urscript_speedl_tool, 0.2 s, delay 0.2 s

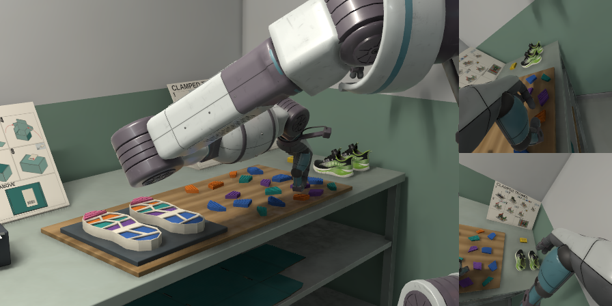R 388 205 1727, 0 100 0, -31 0 95, 119, tips 21 -14 152, 30 130 154, 6 130 155. L 193 499 1601, 0 100 0, -25 0 -97, 11, tips 24 -36 133, 26 -81 136, 9 -54 93. Base. Camera 539, 0 24 97, 100 0 0

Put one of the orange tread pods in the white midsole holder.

speedl(in_tool([0.000, 0.000, 0.000, 0.00, 0.00, 0.00]), a=5) # right
rq_move(0) # right
set_thumb([0.000, 0.000, 0.000]) # right
set_index([0.000, 0.000, 0.000]) # right
set_middle([0.000, 0.000, 0.000]) # right
speedl(in_tool([-0.007, 0.003, 0.059, 0.00, 0.00, 0.00]), a=5) # left
rq_move(231) # left
set_thumb([0.000, 0.000, 0.000]) # left
set_index([0.000, 0.000, 0.000]) # left
set_middle([0.000, 0.000, 0.000]) # left
set_base([0.000, 0.000, 0.00])
